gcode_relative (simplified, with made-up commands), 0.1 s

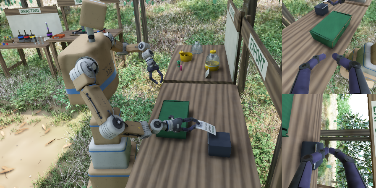R 582 -235 141, 95 26 -17, 19 -3 98, 0, tips 0 -7 146, 0 5 146. L 373 246 171, 32 -67 -67, -91 -41 -3, 16, tips 0 17 146, 0 -16 147. Base. Camera 414 -1249 921, -10 87 -49, 99 7 -9

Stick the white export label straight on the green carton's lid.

T1 G91 G1 X-12.8 Y19.4 Z5.2
T2 G91 G1 X14.6 Y-17.5 Z-2.1 A-0.3 B-0.3 C-0.7 S16.6
